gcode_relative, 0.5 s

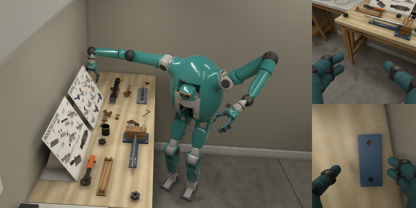R 229 -801 64, 18 6 -98, 33 -94 0, 84, tips 0 -51 145, 12 50 146, -12 50 146. L 449 323 202, 68 -47 -57, -58 -82 -1, 71, tips 0 45 145, 12 -44 147, -12 -44 146. Base. Camera 1953 706 1186, -77 -40 -50, -50 86 7

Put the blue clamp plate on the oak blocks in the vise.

T1 G91 G1 X3.2 Y-3.9 Z-41.0 A0.0 B0.0 C0.0 S84.8
T2 G91 G1 X0.0 Y0.0 Z0.0 A0.0 B0.0 C0.0 S72.4
